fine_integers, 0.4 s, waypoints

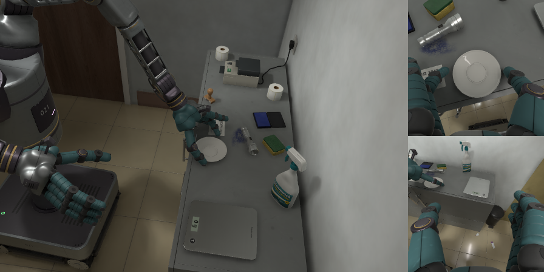R 572 -381 256, 89 19 -42, 26 -96 11, 202, tips 0 -119 232, 37 116 235, 0 116 235, -37 116 235. L 873 62 41, 62 -11 -78, -18 -98 0, 159, tips 0 96 232, 37 -159 211, 0 -92 235, -37 -159 211. Camera 950 -973 1157, -7 69 -72, 98 17 7
57170,-38081,25598,-25736,-4266,-16620,20170,0,-11901,23208,3685,11634,23473,0,11633,23473,-3685,11633,23473,87338,6198,4145,28942,-2559,10294,15927,0,9601,23225,3685,-15908,21127,0,-9156,23506,-3685,-15908,21126

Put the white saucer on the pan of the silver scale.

57114,-38160,25597,-25723,-4289,-16634,20170,0,-11900,23209,3685,11633,23473,0,11633,23473,-3685,11633,23473,87328,6170,3325,28957,-2576,10329,16120,0,9618,23215,3685,-16200,20814,0,-9357,23482,-3685,-16200,20814
